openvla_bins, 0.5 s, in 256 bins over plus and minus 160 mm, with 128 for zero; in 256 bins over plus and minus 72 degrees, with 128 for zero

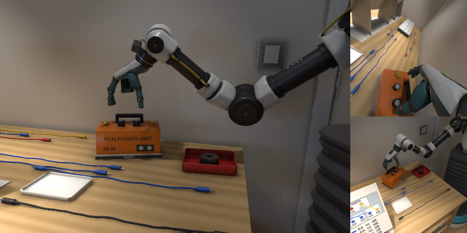R -153 -43 818, -3 97 23, -93 -11 34, 89, tips 15 -4 124, 24 100 126, 6 99 126, -10 40 66, -22 39 59. Base. Camera 1138, 3 -97 -23

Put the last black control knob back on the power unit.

169 73 143 127 152 134 255 128 128 128 128 128 128 128 128 129 128 128 128 128 128 128 128 128 128
